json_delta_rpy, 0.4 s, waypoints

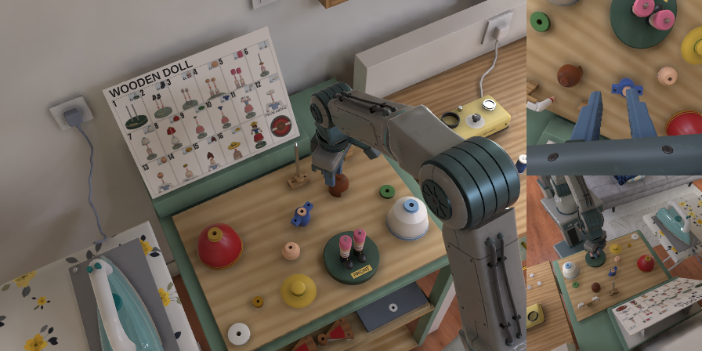R 557 -86 235, -1 0 -100, -40 92 0, 25. Camera 71 355 1201, 50 -28 -82, -60 -79 -10

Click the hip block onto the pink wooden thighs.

{"arm": {"position": {"x": 108.4, "y": -12.9, "z": 10.5}, "rotation": {"roll": 0.0, "pitch": 0.0, "yaw": -25.0}}}
